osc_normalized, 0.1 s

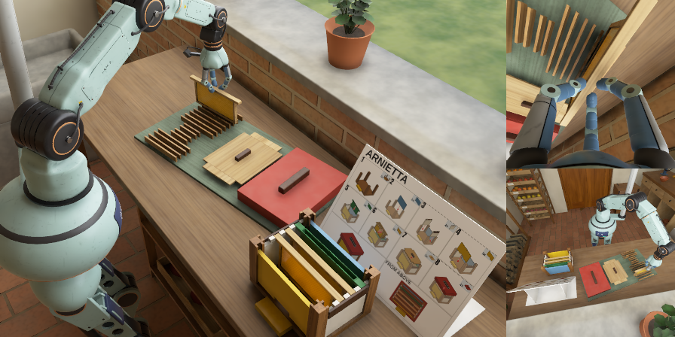R 508 395 139, 0 0 -100, 90 44 0, 18, tips 0 -16 148, 14 10 147, -14 10 147. Base. Camera 81 -1082 1131, 27 70 -66, 93 -36 0

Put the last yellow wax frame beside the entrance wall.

[0.000, 0.000, 0.135, 0.000, 0.000, 0.000, 0.95, 0.000, 0.000, 0.000, 0.000, 0.000, 0.000, 0.000, 0.000, 0.000, 0.000, 0.000, 0.000]
